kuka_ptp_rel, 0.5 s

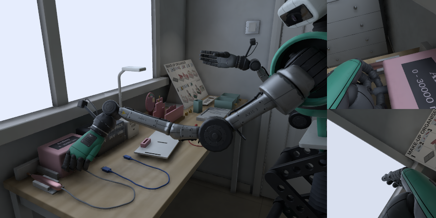R joints 21 14 -10 136 19 -43 99, 533 -77 345, 48 86 17, 87 -48 1, 96, tips 15 -12 123, 21 106 124, 4 106 125, -13 107 122, -28 104 102. L joints 51 27 10 58 -23 -79 96, 606 620 25, 39 14 -91, 34 -94 0, 1, tips 14 -35 106, 18 -58 108, 6 -45 63, -10 -42 56, -22 -42 51. Torso joints 183. Base. Camera -34 933 417, 62 -73 -29, -77 -64 -1

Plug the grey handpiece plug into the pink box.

R: PTP_REL {A1 -0.05, A2 -0.02, A3 0.00, A4 0.18, A5 -0.06, A6 -0.08, A7 0.02}
L: PTP_REL {A1 -4.30, A2 0.86, A3 1.84, A4 5.35, A5 3.75, A6 1.66, A7 -5.21}
L: GRIP(0.0)
